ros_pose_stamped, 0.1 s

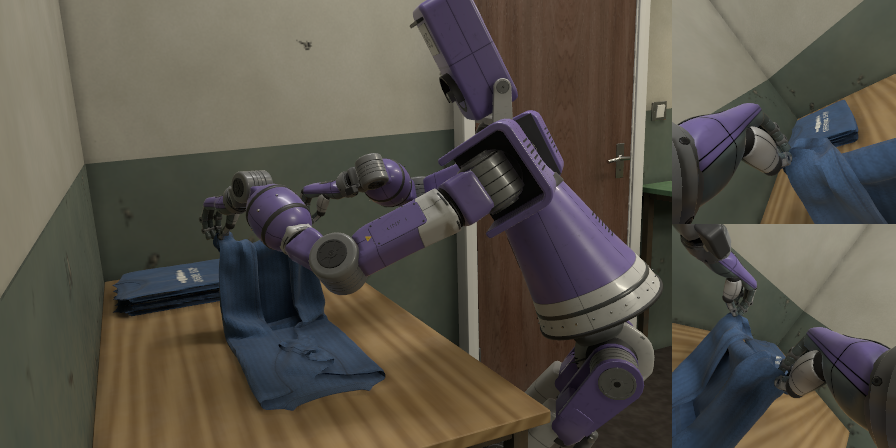R 555 -21 1054, 45 -2 -89, 89 -4 45, 0, tips 18 42 123, 21 58 126, 4 55 125, -13 50 121. L 714 128 1054, 39 -17 -90, -83 37 -43, 0, tips 16 -43 122, 20 -58 125, 4 -58 125, -13 -53 122. Base. Camera -104 1280 1361, 40 -89 -21, -92 -39 -7
right_pose: {position: {x: 0.5551, y: -0.0206, z: 1.0541}, orientation: {x: 0.703, y: 0.672, z: 0.161, w: 0.168}}
right_gripper: {position: 0.0000}
right_thumb: {thumb_x: 0.0177, thumb_y: 0.0420, thumb_z: 0.1231}
right_index: {index_x: 0.0209, index_y: 0.0578, index_z: 0.1259}
right_middle: {middle_x: 0.0036, middle_y: 0.0546, middle_z: 0.1251}
right_ring: {ring_x: -0.0129, ring_y: 0.0502, ring_z: 0.1212}
left_pose: {position: {x: 0.7137, y: 0.1280, z: 1.0537}, orientation: {x: -0.533, y: 0.817, z: -0.182, w: 0.122}}
left_gripper: {position: 0.0000}
left_thumb: {thumb_x: 0.0164, thumb_y: -0.0431, thumb_z: 0.1218}
left_index: {index_x: 0.0197, index_y: -0.0581, index_z: 0.1250}
left_middle: {middle_x: 0.0042, middle_y: -0.0575, middle_z: 0.1252}
left_ring: {ring_x: -0.0128, ring_y: -0.0526, ring_z: 0.1219}
base: {forward: 0.0000, left: 0.0000, turn_left: 0.000}

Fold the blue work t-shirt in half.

right_pose: {position: {x: 0.5445, y: -0.0094, z: 1.0561}, orientation: {x: 0.691, y: 0.684, z: 0.164, w: 0.165}}
right_thumb: {thumb_x: 0.0175, thumb_y: 0.0586, thumb_z: 0.1160}
right_index: {index_x: 0.0201, index_y: 0.0430, index_z: 0.1200}
right_middle: {middle_x: 0.0045, middle_y: 0.0498, middle_z: 0.1224}
right_ring: {ring_x: -0.0130, ring_y: 0.0507, ring_z: 0.1212}
left_pose: {position: {x: 0.7040, y: 0.1389, z: 1.0539}, orientation: {x: -0.536, y: 0.815, z: -0.182, w: 0.123}}
left_thumb: {thumb_x: 0.0169, thumb_y: -0.0563, thumb_z: 0.1162}
left_index: {index_x: 0.0199, index_y: -0.0471, index_z: 0.1208}
left_middle: {middle_x: 0.0044, middle_y: -0.0518, middle_z: 0.1226}
left_ring: {ring_x: -0.0128, ring_y: -0.0525, ring_z: 0.1219}
base: {forward: -0.0001, left: 0.0001, turn_left: 0.000}
